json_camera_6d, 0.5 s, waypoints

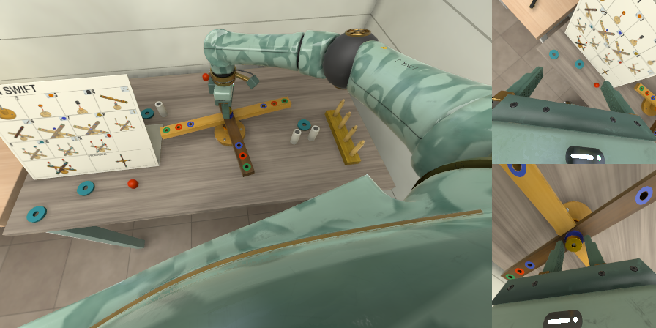R -62 -180 664, -1 46 89, -6 88 -46, 38. L -501 23 332, -35 8 93, 73 -61 33, 110. Base. Camera 637, 0 -47 -89
{"right": {"position": [-0.062, -0.180, 0.664], "rotation": [0.998, 0.056, -0.018, -0.058, 0.885, -0.462], "gripper": 0.038}, "left": {"position": [-0.501, 0.023, 0.332], "rotation": [-0.593, -0.791, -0.153, 0.725, -0.606, 0.326], "gripper": 0.110}, "base": [0.000, 0.000, 0.000]}

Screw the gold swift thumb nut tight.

{"right": {"position": [-0.062, -0.180, 0.665], "rotation": [0.520, -0.754, 0.402, 0.854, 0.462, -0.237], "gripper": 0.038}, "left": {"position": [-0.500, 0.023, 0.332], "rotation": [-0.592, -0.791, -0.153, 0.725, -0.606, 0.326], "gripper": 0.110}, "base": [0.000, 0.000, 0.000]}
